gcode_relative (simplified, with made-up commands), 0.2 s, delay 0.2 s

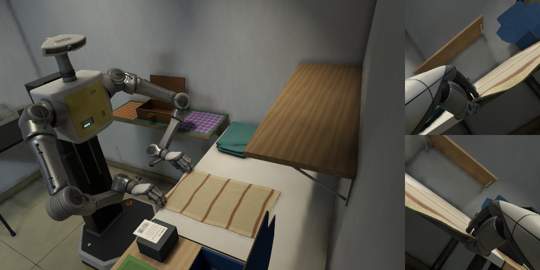R 529 -89 7, 71 0 -71, 71 0 71, 13, tips 16 34 134, 25 63 136, 7 64 136, -11 62 131. L 528 162 6, 71 0 -71, -71 1 -71, 12, tips 16 -37 134, 25 -64 135, 7 -66 135, -11 -60 132. Base. Camera 1187 -760 904, -43 74 -52, 89 45 -10

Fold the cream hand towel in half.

T1 G91 G1 X-1.5 Y0.0 Z1.5 A0.0 B0.0 C0.0 S0.0
T1 M100 (thumb) 0.5 3.2 0.0
T1 M100 (index) -0.7 -3.5 -0.4
T1 M100 (middle) -0.5 -2.7 -0.5
T1 M100 (ring) 0.0 -3.1 0.1
T2 G91 G1 X-0.3 Y0.0 Z1.1 A0.0 B0.0 C0.0 S0.0
T2 M100 (thumb) 0.4 -2.3 0.0
T2 M100 (index) 0.1 2.9 0.0
T2 M100 (middle) 0.0 3.6 0.6
T2 M100 (ring) 0.0 1.9 0.8
